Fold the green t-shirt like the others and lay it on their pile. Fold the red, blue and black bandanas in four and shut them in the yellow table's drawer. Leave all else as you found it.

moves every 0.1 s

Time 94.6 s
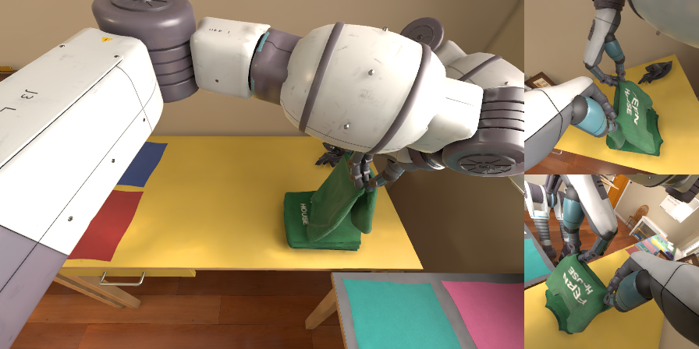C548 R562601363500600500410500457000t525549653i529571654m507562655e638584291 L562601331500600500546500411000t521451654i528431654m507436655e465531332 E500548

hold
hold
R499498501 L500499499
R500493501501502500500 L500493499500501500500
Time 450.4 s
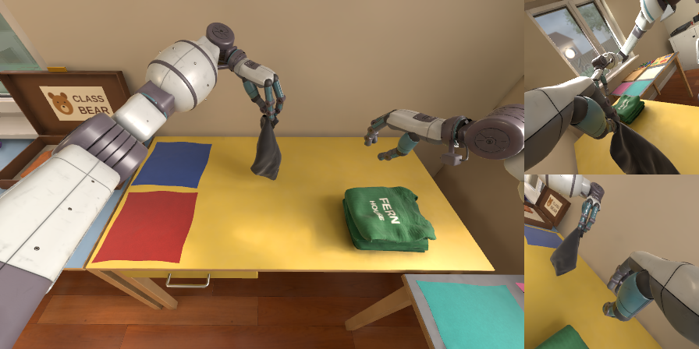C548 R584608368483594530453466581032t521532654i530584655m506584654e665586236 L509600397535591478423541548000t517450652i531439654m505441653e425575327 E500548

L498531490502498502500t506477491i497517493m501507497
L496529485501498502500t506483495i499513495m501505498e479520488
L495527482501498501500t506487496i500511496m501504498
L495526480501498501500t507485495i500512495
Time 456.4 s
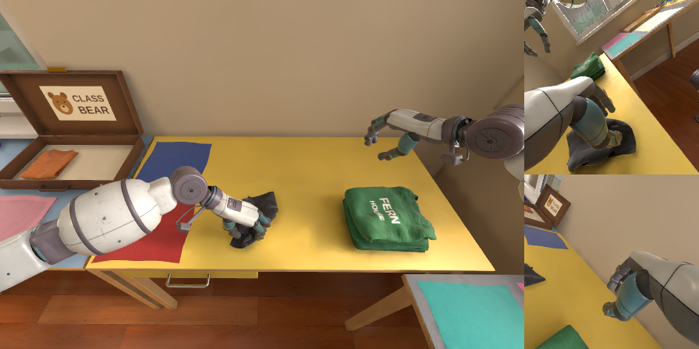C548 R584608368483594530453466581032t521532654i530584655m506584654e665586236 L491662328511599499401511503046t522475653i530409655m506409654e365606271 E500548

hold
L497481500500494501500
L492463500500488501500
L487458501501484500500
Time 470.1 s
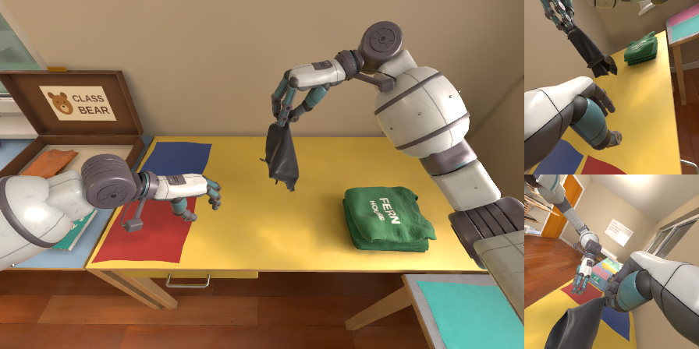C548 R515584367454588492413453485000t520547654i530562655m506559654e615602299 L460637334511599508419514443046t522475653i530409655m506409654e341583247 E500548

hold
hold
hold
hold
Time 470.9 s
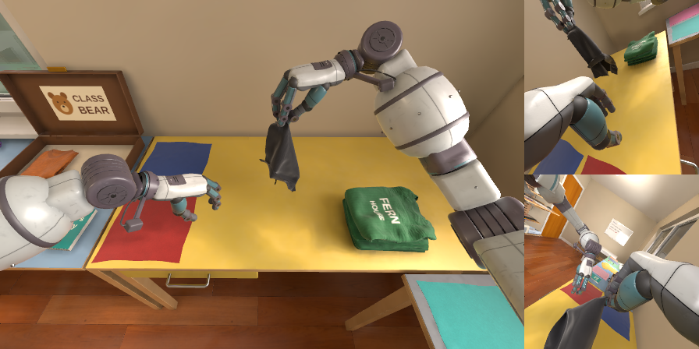C548 R515584367454588492413453485000t520547654i530562655m506559654e615602299 L460637334511599508419514443046t522475653i530409655m506409654e341583247 E500548

hold
hold
hold
hold
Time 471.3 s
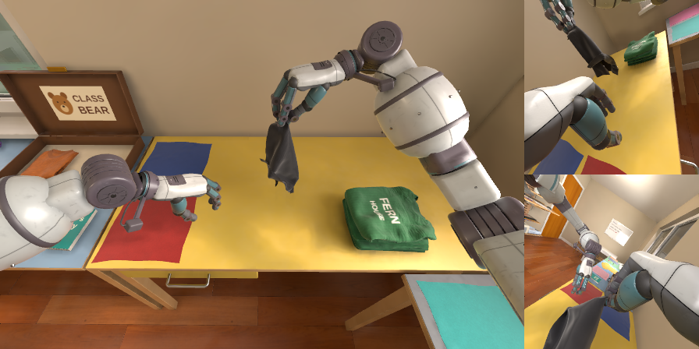C548 R515584367454588492413453485000t520547654i530562655m506559654e615602299 L460637334511599508419514443046t522475653i530409655m506409654e341583247 E500548

hold
hold
hold
hold
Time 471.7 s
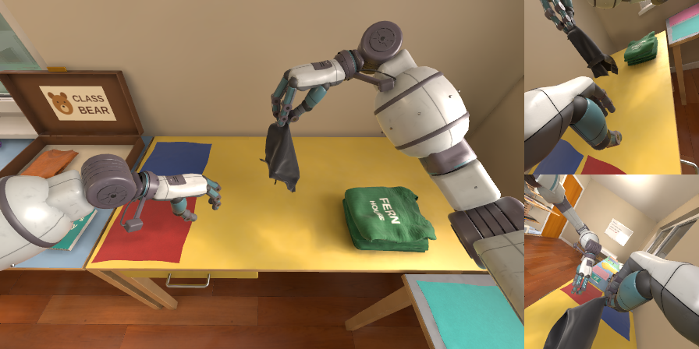C548 R515584367454588492413453485000t520547654i530562655m506559654e615602299 L460637334511599508419514443046t522475653i530409655m506409654e341583247 E500548

hold
hold
hold
hold
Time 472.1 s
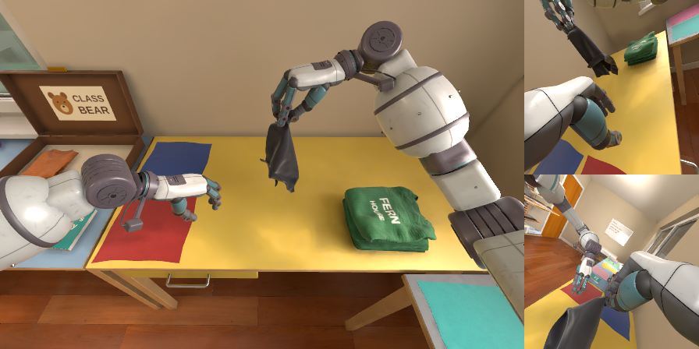C548 R515584367454588492413453485000t520547654i530562655m506559654e615602299 L460637334511599508419514443046t522475653i530409655m506409654e341583247 E500548

hold
hold
hold
hold
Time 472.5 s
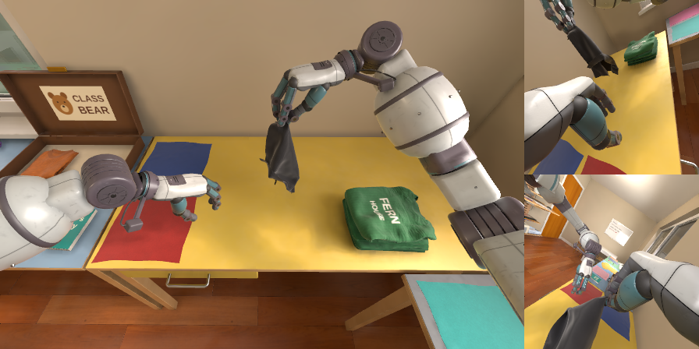C548 R515584367454588492413453485000t520547654i530562655m506559654e615602299 L460637334511599508419514443046t522475653i530409655m506409654e341583247 E500548

L499484515497500494500t500496500i500504500m500503500
L499468530494500489500t500495500i500505500m500507500
L499458541492500485500t500495500i500505500m500505500
L502462540492501483500t500496500i500505500m500505500
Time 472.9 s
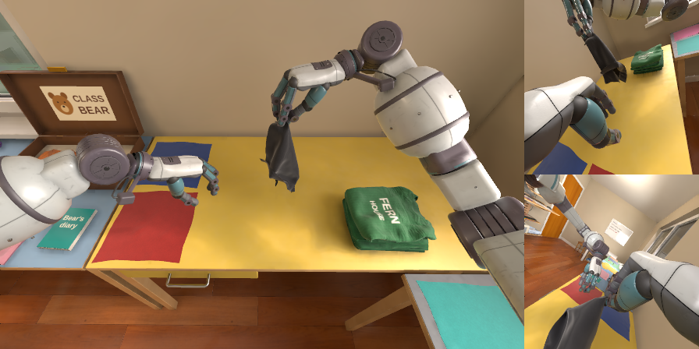C548 R515583367454588492413453485000t520547654i530562655m506559654e615602299 L460627343523597501421520442036t522471653i530414655m506415654e342582252 E500548

L503465539492500482500t500496500i500505500m500504500
L505470535491500482500t500496500
L507475532491500482500t500498500m500501500
L509480530491500482500t500489498i500508498m500504499
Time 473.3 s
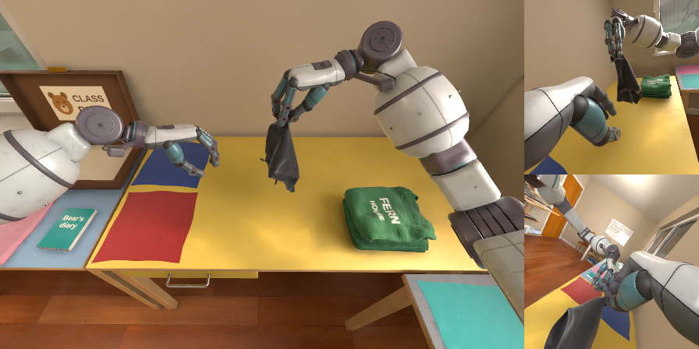C548 R515584367454588492413453485000t520547654i530562655m506559654e615602299 L463614358547588490427532439028t522467653i530419655m506418654e348588260 E500548

L511486526491500483500t499499500i499500500m500501500
L512490522491500483500i500498500e520521516
L514493518491500483500i500496501
L516495515491499482500
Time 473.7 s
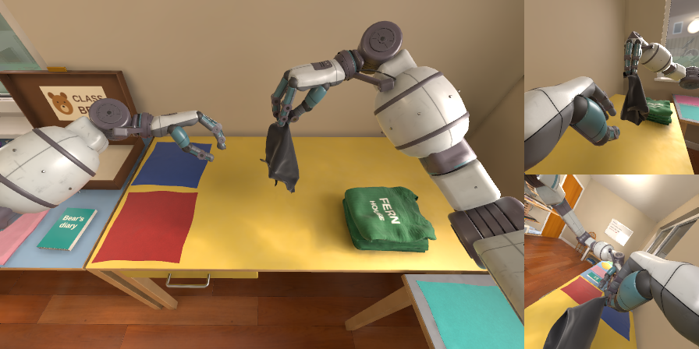C548 R515584367454588492413453485000t520547654i530562655m506559654e615602299 L468608367566572479436540435025t521465653i530419654m506419654e356597267 E500548

L518499510491500482500m500499500
L521502506491500483500
L533508503494500489500
L543514500e521517510
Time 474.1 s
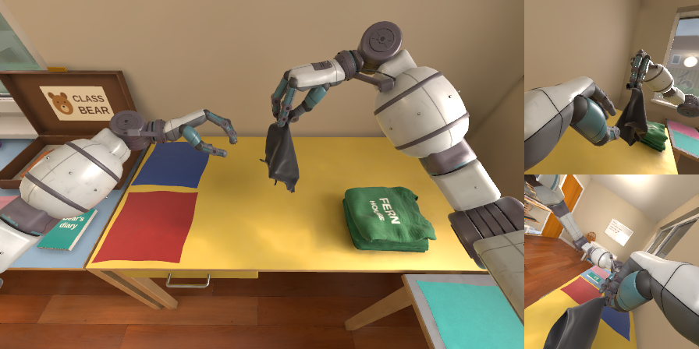C548 R515584367454588492413453485000t520547654i530562655m506559654e615602299 L478608369580553472445545430026t521465653i530419655m506419654e366609270 E500548

L540514499e516510510
R501500500 L527510498e510506506
L512506499
hold
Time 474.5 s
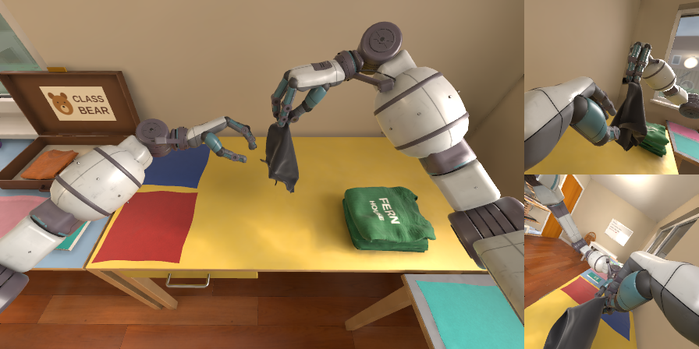C548 R515584367454588492413453485000t520547654i530562655m506559654e615602299 L490613369580553472445545430026t521465653i530419655m506419654e371612273 E500548

hold
hold
hold
hold
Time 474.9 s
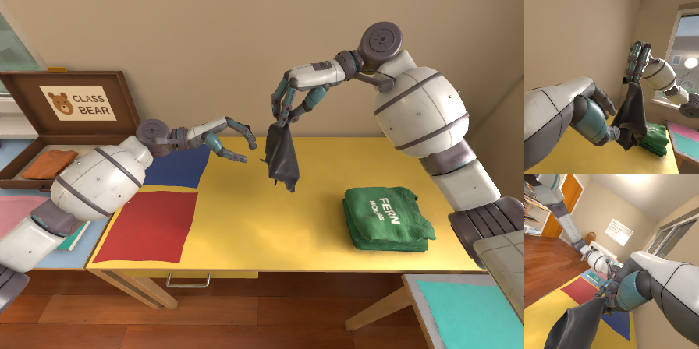C548 R515584367454588492413453485000t520547654i530562655m506559654e615602299 L490613369580553472445545430026t521465653i530419655m506419654e371612273 E500548

hold
L501500500
hold
hold
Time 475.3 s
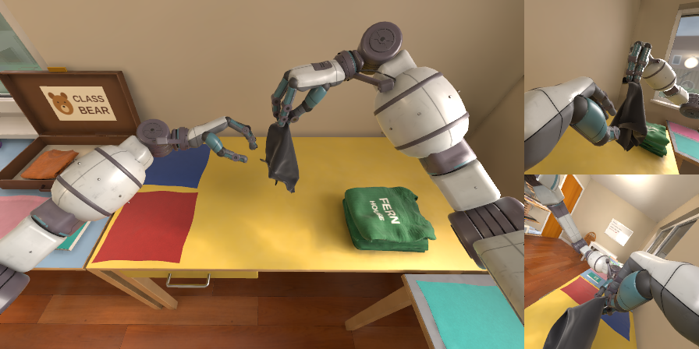C548 R515584367454588492413453485000t520547654i530562655m506559654e615602299 L490613369580553472445545430026t521465653i530419655m506419654e371612273 E500548

hold
hold
hold
hold
hold
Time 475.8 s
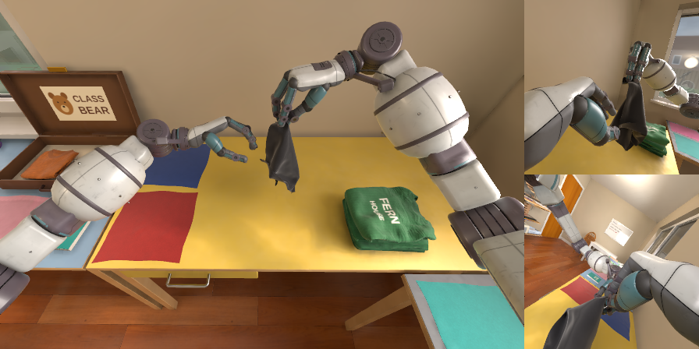C548 R515584367454588492413453485000t520547654i530562655m506559654e615602299 L490613369580553472445545430026t521465653i530419655m506419654e371612273 E500548

L504503498
L508507496
L511509495
L511508495
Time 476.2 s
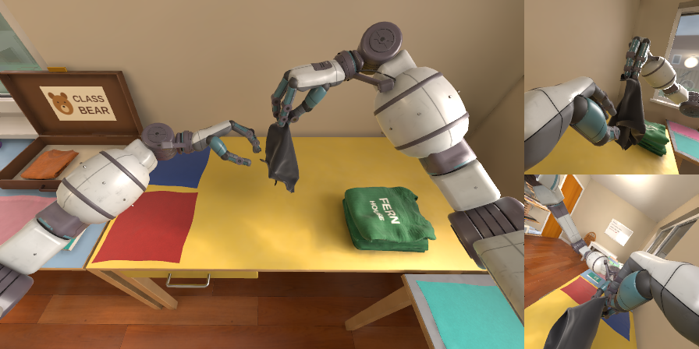C548 R515584367454588492413453485000t520547654i530562655m506559654e615602299 L494615368580553472445545430026t521465653i530419655m506419654e372614273 E500548

L510507496
L510508496
L510508496
L510508495
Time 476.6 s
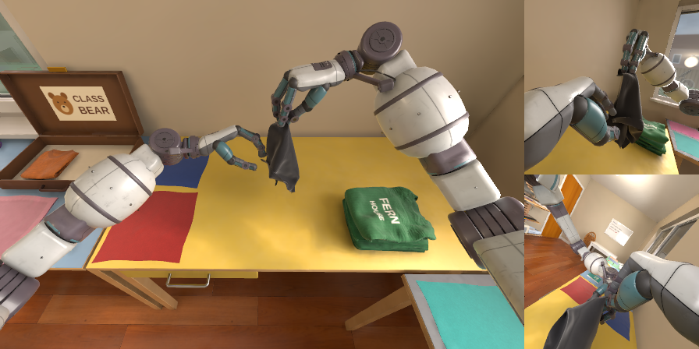C548 R515584367454588492413453485000t520547654i530562655m506559654e615602299 L498618366580553472445545430026t521465653i530419655m506419654e374616273 E500548

L508506496
L505504497
L503502499
hold
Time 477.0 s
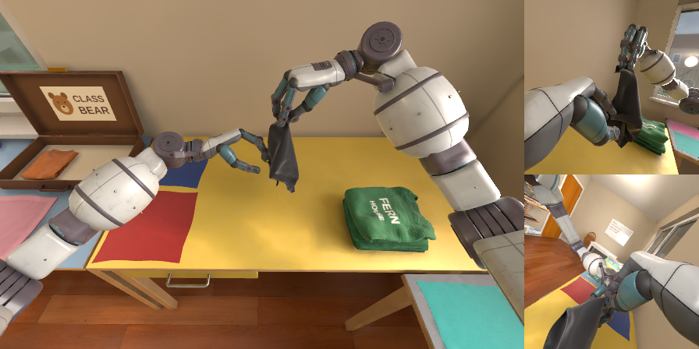C548 R515584367454588492413453485000t520547654i530562655m506559654e615602299 L500620365580553472445545430026t521465653i530419655m506419654e375617272 E500548

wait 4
L500499500t500496500i500504500m500503500
L500499501t500495500i500506500m500504500
Lt500495500i500506500m500504500
L501500501t500496500i500506500m500505500
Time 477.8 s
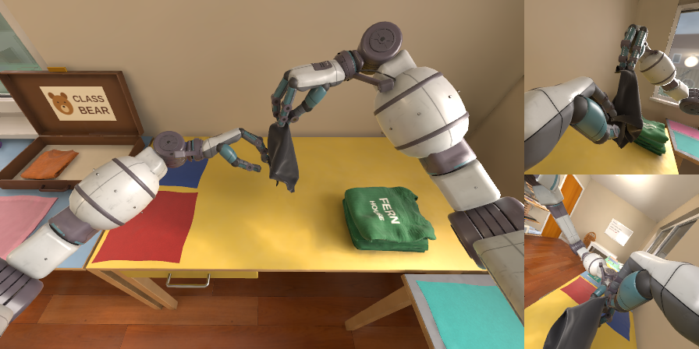C548 R515584367454588492413453485000t520547654i530562655m506559654e615602299 L500620365580553472445545430017t521461653i530424655m506422654e375617273 E500548

L501499501t500496500i500506500m500505500
L501499501t500496500i500506500m500505500
L501499501t500496500i500506500m500505500
L501500501t500496500i500506500m500505500
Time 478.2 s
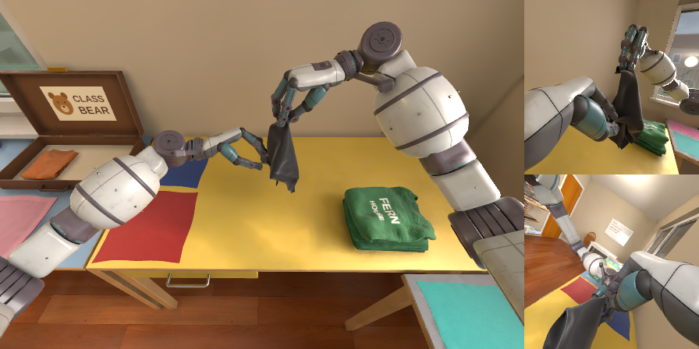C548 R515584367454588492413453485000t520547654i530562655m506559654e615602299 L500619366580553472445545430006t521456653i530431655m506428654e376617273 E500548

Lt500495500i500507499m500505500
L501500501t500495500i500507499m500505500
Lt500495500m500505500
Lt500494500m500505500
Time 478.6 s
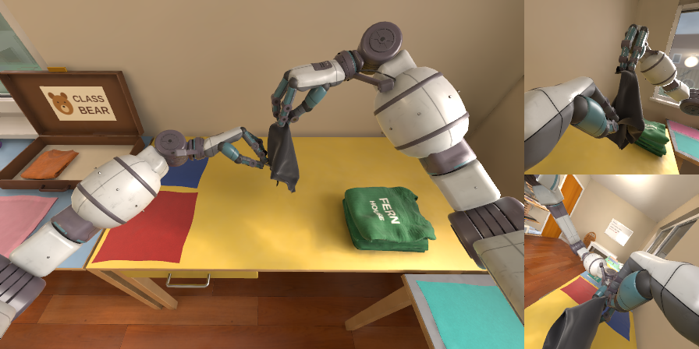C548 R515584367454588492413453485000t520547654i530562655m506559654e615602299 L501619366580553472445545430000t521453654i530436655m506435655e376617274 E500548

Lt500492499m500505500
Lt502485495i499511496m500504498
Lt503473489i498520492m501507496
Lt505464483i498526488m501510494
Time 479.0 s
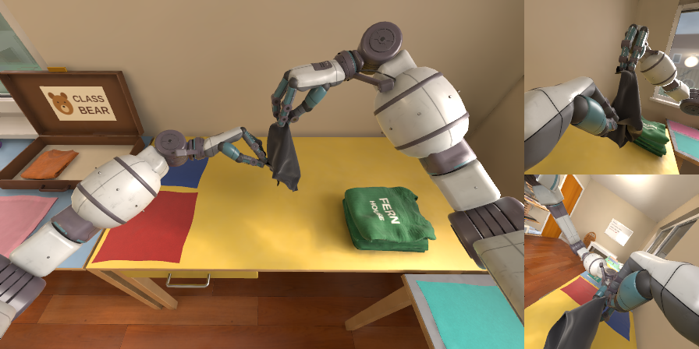C548 R515584367454588492413453485000t520547654i530562655m506559654e615602299 L501619366580553472445545430000t519449653i528436655m506440653e376617274 E500548

hold
hold
hold
hold
